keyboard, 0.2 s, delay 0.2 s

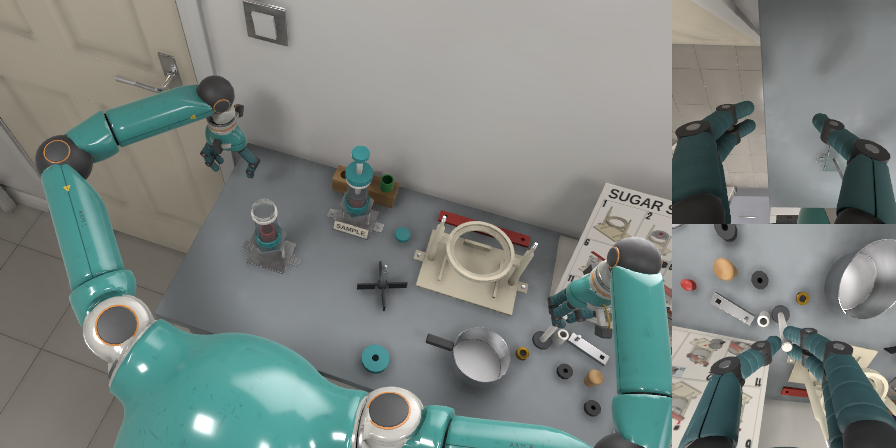R 442 994 402, -8 100 1, -100 -8 2, 3, tips 0 -11 146, 12 8 147, -12 10 147. L -221 1046 783, 0 100 0, 94 0 -35, 64, tips 0 41 145, 12 -40 146, -12 -40 147. Base. Camera 1977, 1 86 52, 100 -1 0

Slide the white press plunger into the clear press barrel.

R> r9 x3
